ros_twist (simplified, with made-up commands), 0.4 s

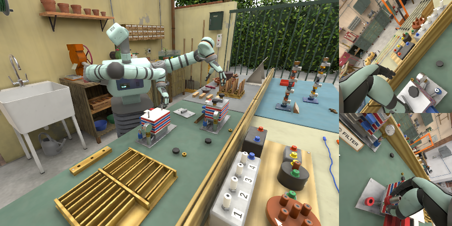R 352 164 135, -1 -25 -97, 98 18 -6, 16, tips 13 26 104, 20 55 105, 5 53 105. L 497 433 292, -14 -6 -99, -84 -52 15, 81, tips 13 10 103, 18 -89 104, 3 -90 105. Base. Camera 1250 -106 537, -85 30 -44, 34 94 -3

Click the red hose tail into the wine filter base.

right_twist: {linear: {x: 0.013, y: 0.003, z: -0.076}, angular: {x: 0.11, y: -0.10, z: 0.34}}
right_gripper: {position: 0.001}
right_thumb: {thumb_x: 0.000, thumb_y: 0.000, thumb_z: 0.000}
right_index: {index_x: 0.000, index_y: 0.000, index_z: 0.000}
right_middle: {middle_x: 0.000, middle_y: 0.000, middle_z: 0.000}
left_twist: {linear: {x: 0.000, y: 0.000, z: 0.000}, angular: {x: 0.00, y: 0.00, z: 0.00}}
left_gripper: {position: 0.081}
left_thumb: {thumb_x: 0.000, thumb_y: 0.000, thumb_z: 0.000}
left_index: {index_x: 0.000, index_y: 0.000, index_z: 0.000}
left_middle: {middle_x: 0.000, middle_y: 0.000, middle_z: 0.000}
cmd_vel: {linear: {x: 0.000, y: 0.000}, angular: {z: 0.000}}
